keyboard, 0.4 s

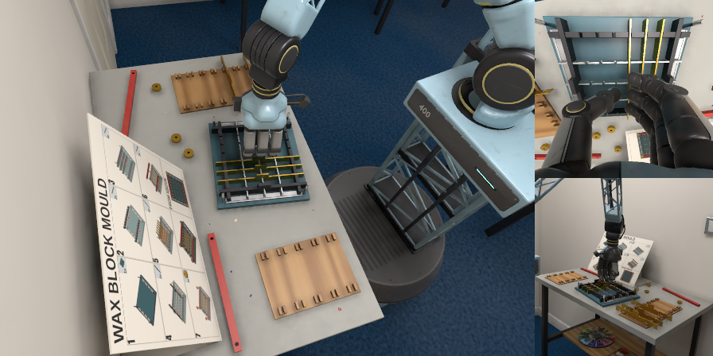R 59 724 527, 0 100 -6, 11 -6 -99, 7, tips 0 -16 176, 30 14 178, 0 14 178, -30 14 178. Camera 1610, 10 86 51, 99 -11 0

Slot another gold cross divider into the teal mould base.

> a21 r4 w65 e19
